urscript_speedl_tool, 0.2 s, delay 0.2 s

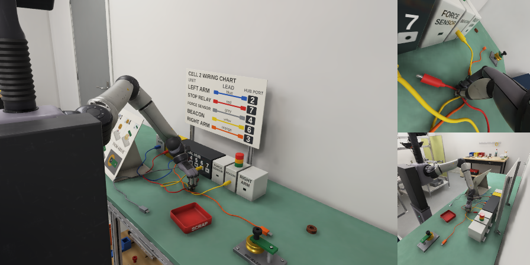R -5 571 982, 3 100 3, 73 0 -68, 0, tips 13 32 106, 18 44 106, 4 43 106, -10 38 102. Base. Camera 585, 1 32 95, 100 -4 0

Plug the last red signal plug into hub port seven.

speedl(in_tool([0.000, 0.002, 0.000, 0.00, 0.00, 0.00]), a=5)
rq_move(254)
set_thumb([0.000, 0.000, 0.000])
set_index([0.000, 0.000, 0.000])
set_middle([0.000, 0.000, 0.000])
set_ring([0.000, 0.000, 0.000])
set_base([0.000, 0.000, 0.00])
